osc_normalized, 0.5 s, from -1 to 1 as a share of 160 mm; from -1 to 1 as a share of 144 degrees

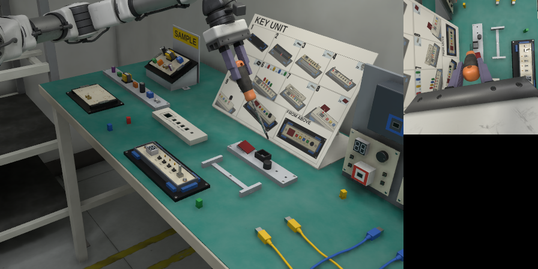R 787 -176 200, 8 -54 -84, -99 -15 1, 31. Base. Camera 101 -936 602, 52 70 -49, 81 -59 2

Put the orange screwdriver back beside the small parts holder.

[0.084, 0.049, -0.373, -0.015, -0.003, 0.014, 0.51, 0.000, 0.000, 0.000]
